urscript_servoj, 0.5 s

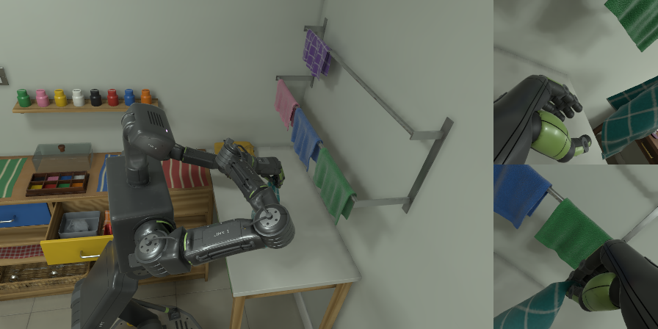R joints 115 21 -86 119 56 -100 96, 466 -11 597, 41 -2 -91, 91 -4 41, 0, tips 15 43 124, 21 52 126, 5 48 126, -12 47 121, -27 49 110. L joints 31 55 -46 89 146 -41 -10, 483 162 355, -21 -95 -21, -98 22 1, 34, tips 15 -22 124, 21 -71 126, 4 -71 126, -13 -71 122, -28 -74 109. Torso joints 471. Base. Camera -14 -852 1383, 32 73 -60, 94 -33 10
servoj([2.0016, 0.3585, -1.4988, 2.0745, 0.9690, -1.7451, 1.6697]) # right
rq_move(255) # right
set_thumb([0.015, 0.043, 0.124]) # right
set_index([0.021, 0.052, 0.126]) # right
set_middle([0.005, 0.048, 0.126]) # right
set_ring([-0.012, 0.047, 0.121]) # right
set_little([-0.027, 0.049, 0.110]) # right
servoj([0.5383, 0.9674, -0.8001, 1.5583, 2.5437, -0.7099, -0.1678]) # left
rq_move(166) # left
set_thumb([0.015, -0.022, 0.124]) # left
set_index([0.021, -0.071, 0.126]) # left
set_middle([0.004, -0.071, 0.126]) # left
set_ring([-0.013, -0.071, 0.122]) # left
set_little([-0.028, -0.074, 0.109]) # left
set_torso([0.471])
set_base([0.000, 0.000, 0.0000])

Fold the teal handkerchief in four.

set_thumb([0.018, 0.065, 0.114]) # right
set_index([0.020, 0.037, 0.120]) # right
set_middle([0.005, 0.041, 0.123]) # right
rq_move(165) # left
set_thumb([0.015, -0.023, 0.124]) # left
set_little([-0.028, -0.073, 0.109]) # left
